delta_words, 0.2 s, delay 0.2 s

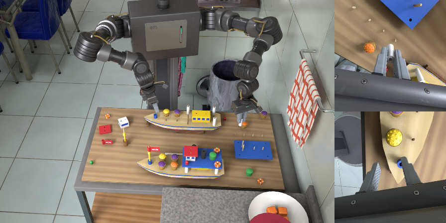R -70 1217 1280, 23 97 5, 24 0 -97, 42. L 340 1205 1174, 0 100 0, -93 0 -37, 13. Base. Camera 1328, -1 70 72, 100 1 0

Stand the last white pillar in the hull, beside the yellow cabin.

R left 105 down 12 away 10 cw 2 tipright 4 L left 93 up 54 away 12 cw 17 close 13 B500500500
